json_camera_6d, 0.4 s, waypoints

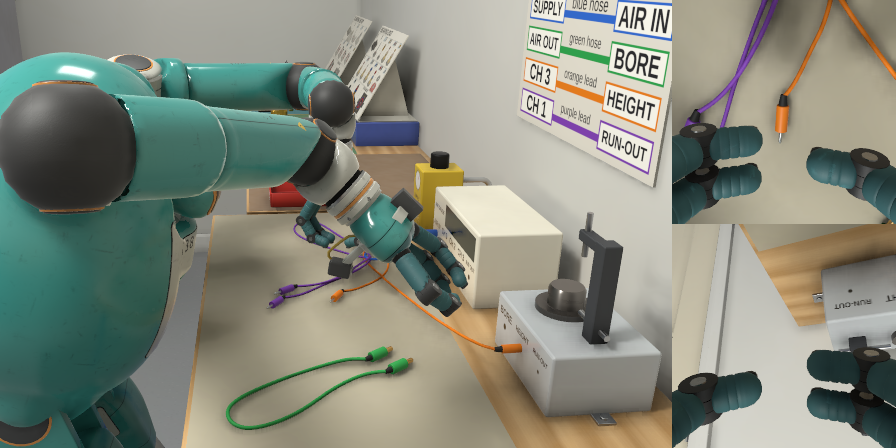R 135 83 769, 72 69 11, 15 -31 94, 23, tips 0 -20 129, 12 20 130, -12 20 130. L 4 37 1145, 5 95 32, 91 9 -40, 23, tips 0 21 130, 12 -19 131, -12 -19 131. Base. Camera 512, 2 -94 -34
{"right": {"position": [0.135, 0.083, 0.769], "rotation": [-0.680, 0.660, 0.320, 0.146, -0.306, 0.941], "gripper": 0.023, "thumb": [0.000, -0.020, 0.129], "index": [0.012, 0.020, 0.130], "middle": [-0.012, 0.020, 0.130]}, "left": {"position": [0.004, 0.037, 1.145], "rotation": [0.410, -0.310, 0.858, 0.911, 0.091, -0.402], "gripper": 0.023, "thumb": [0.000, 0.021, 0.130], "index": [0.012, -0.019, 0.131], "middle": [-0.012, -0.019, 0.131]}, "base": [0.000, 0.000, 0.000]}

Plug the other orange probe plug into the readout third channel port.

{"right": {"position": [0.135, 0.083, 0.769], "rotation": [-0.679, 0.661, 0.320, 0.145, -0.306, 0.941], "gripper": 0.023, "thumb": [0.000, -0.021, 0.130], "index": [0.012, 0.020, 0.131], "middle": [-0.012, 0.019, 0.130]}, "left": {"position": [0.003, 0.070, 1.145], "rotation": [0.496, -0.283, 0.821, 0.868, 0.181, -0.462], "gripper": 0.023, "thumb": [0.000, 0.021, 0.130], "index": [0.012, -0.019, 0.131], "middle": [-0.012, -0.019, 0.131]}, "base": [0.000, 0.000, 0.000]}
